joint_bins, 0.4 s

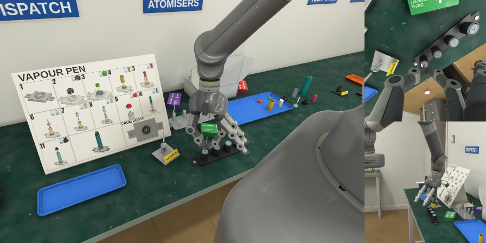R joints 65 62 44 117 133 -53 5, 411 -162 879, -20 12 -97, -84 -53 11, 0, tips 0 -12 176, 30 118 163, 0 10 178, -30 118 163. Torso joints 907. Camera 111 259 1354, 55 -56 -61, -68 -73 6

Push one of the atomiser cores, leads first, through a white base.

127 130 127 127 127 129 128 1 128 129 128 128 121 133 128 127 128 128 120 134 128
